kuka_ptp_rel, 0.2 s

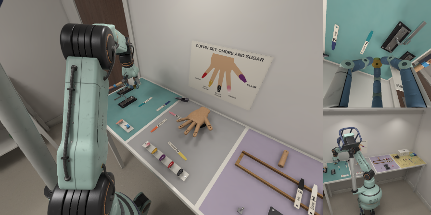R joints -45 27 80 -11 56 -43, 427 408 979, 15 10 -98, -4 99 9, 20, tips 0 -19 145, 16 9 145, -15 9 145. Torso joints 202. Base. Camera 22 -243 1449, 51 55 -66, 69 -72 -6

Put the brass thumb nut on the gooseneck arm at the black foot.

PTP_REL {A1 -2.18, A2 5.29, A3 -6.34, A4 0.60, A5 3.44, A6 -1.37}
GRIP(5.1)
